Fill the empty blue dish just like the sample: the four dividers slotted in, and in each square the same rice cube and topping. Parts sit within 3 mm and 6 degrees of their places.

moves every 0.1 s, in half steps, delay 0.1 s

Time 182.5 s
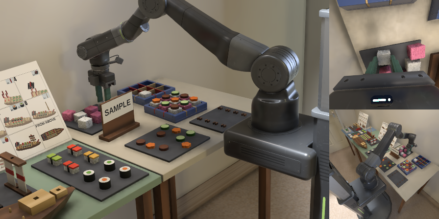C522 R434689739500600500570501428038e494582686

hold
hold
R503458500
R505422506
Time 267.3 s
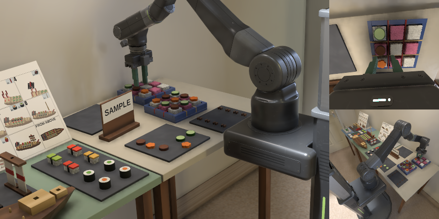C522 R475680765500600500569500572030e516567701

R590524474500506500500
R552532485
R516530494
R500526497
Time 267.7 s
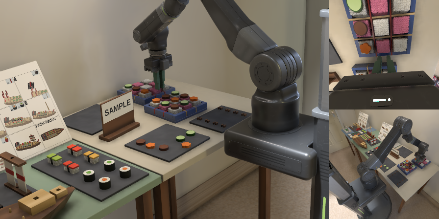C522 R488686761499600500571501570014e521564702

R499518498
R498508501
R497502503
R497498503
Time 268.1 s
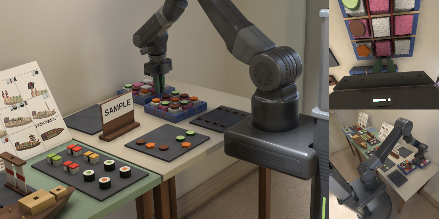C522 R487689762500600500571500570014e519566703

R497498503
hold
R500496500
R503486497
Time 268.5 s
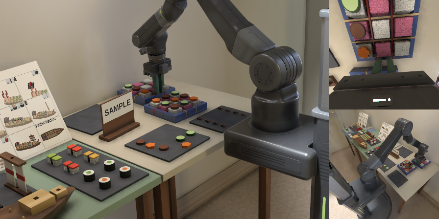C522 R486689762500600500571500570014e519566703

R505474496
R505480496
R502492496500502500500
hold
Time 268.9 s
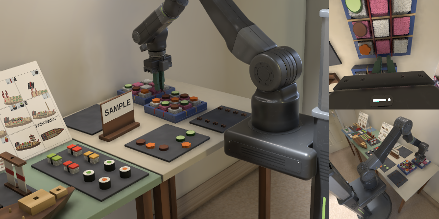C522 R487685762500600500572500570014e520564702

hold
R500490500
R502480493500500500524
R515476456500498500500
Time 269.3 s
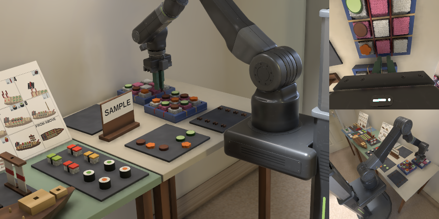C522 R487683761500600500572500570014e521562701

R528480414
R534484388500498500500
R537490376500498500500
R538494374500498500500
